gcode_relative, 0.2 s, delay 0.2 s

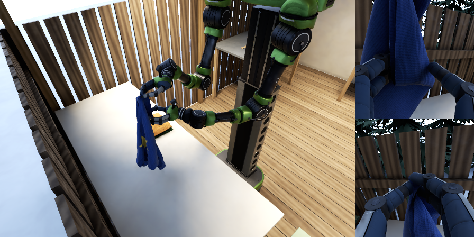R 692 -39 601, 98 18 -4, 18 -98 0, 0, tips 0 -4 146, 12 2 145, -12 6 148. L 671 -63 458, 92 -37 14, -37 -93 0, 38, tips 0 28 146, 12 -27 146, -12 -27 146. Base. Camera 1019 673 1134, -43 -62 -66, -79 61 -5

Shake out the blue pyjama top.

T2 G91 G1 X0.0 Y0.0 Z0.0 A0.0 B0.0 C0.0 S22.0
T2 M100 (thumb) 0.0 -3.4 0.0
T2 M100 (index) 0.0 3.1 0.0
T2 M100 (middle) 0.0 3.1 0.0
